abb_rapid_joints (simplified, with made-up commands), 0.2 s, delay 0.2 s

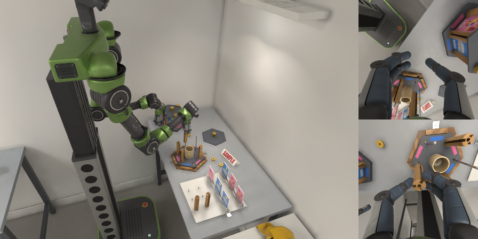R joints -32 17 88 35 -84 120, 486 108 1040, 0 0 -100, 9 -100 0, 14, tips 0 -16 144, 12 15 146, -12 15 146. L joints 0 -27 127 -27 -70 -137, 345 268 1013, 0 0 -100, 76 65 0, 29, tips 0 24 145, 12 -23 147, -12 -23 147. Torso joints 822. Base. Camera 151 -1021 2020, 20 77 -60, 97 -24 1
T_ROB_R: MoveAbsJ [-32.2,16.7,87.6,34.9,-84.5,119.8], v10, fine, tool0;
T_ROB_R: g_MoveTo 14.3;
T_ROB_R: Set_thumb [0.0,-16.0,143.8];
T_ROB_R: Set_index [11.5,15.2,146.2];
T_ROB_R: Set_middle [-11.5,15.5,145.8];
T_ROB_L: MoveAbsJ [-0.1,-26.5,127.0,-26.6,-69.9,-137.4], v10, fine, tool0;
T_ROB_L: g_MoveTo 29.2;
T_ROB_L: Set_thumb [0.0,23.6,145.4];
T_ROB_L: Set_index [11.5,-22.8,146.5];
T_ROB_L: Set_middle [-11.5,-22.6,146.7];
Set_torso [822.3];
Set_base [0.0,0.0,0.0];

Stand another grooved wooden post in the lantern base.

T_ROB_R: MoveAbsJ [-32.1,16.5,86.3,35.0,-83.3,118.9], v30, fine, tool0;
T_ROB_R: g_MoveTo 0.0;
T_ROB_R: Set_thumb [0.0,1.1,136.7];
T_ROB_R: Set_index [11.5,-1.1,140.0];
T_ROB_R: Set_middle [-11.5,0.4,139.3];
T_ROB_L: Set_thumb [0.0,23.0,145.3];
T_ROB_L: Set_index [11.5,-23.1,146.5];
T_ROB_L: Set_middle [-11.5,-22.7,146.7];
